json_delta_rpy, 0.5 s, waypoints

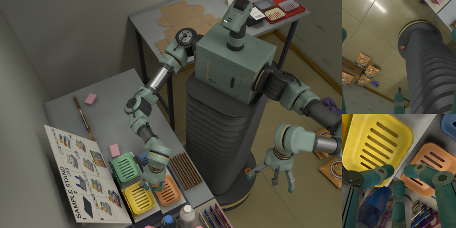R 584 -19 188, 21 -11 -97, -88 42 -23, 17, tips 0 -17 147, 14 8 147, -14 8 146. L 344 361 378, -1 0 -100, 72 -70 -1, 142, tips 0 82 147, 71 -41 147, -71 -41 147. Base. Camera 913 393 1419, -44 -37 -82, -60 80 -4

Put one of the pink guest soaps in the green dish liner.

{"right": {"position": {"x": -72.7, "y": -177.3, "z": 14.0}, "rotation": {"roll": 1.7, "pitch": 3.2, "yaw": -12.1}, "grip": 0.56, "thumb": {"thumb_x": 0.0, "thumb_y": -31.4, "thumb_z": 0.2}, "index": {"index_x": 27.1, "index_y": 15.6, "index_z": -0.2}, "middle": {"middle_x": -26.9, "middle_y": 16.0, "middle_z": 0.1}}, "left": {"position": {"x": -0.2, "y": -0.5, "z": 0.3}, "rotation": {"roll": 0.1, "pitch": 0.0, "yaw": 0.0}}, "base": {"forward": 0.1, "left": 0.1, "turn_left": 0.0}}
